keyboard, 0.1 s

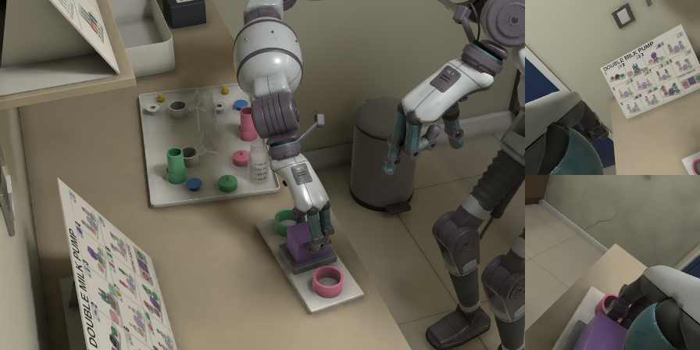R 78 1131 1189, 0 100 -2, 40 -2 -92, 52, tips 22 22 153, 34 94 154, 9 94 154. L 248 800 1023, 0 100 0, 87 0 50, 83, tips 22 14 152, 22 -126 154, 8 -54 93. Base. Camera 1213, -1 64 77, 100 1 0

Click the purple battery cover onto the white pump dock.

R> x15
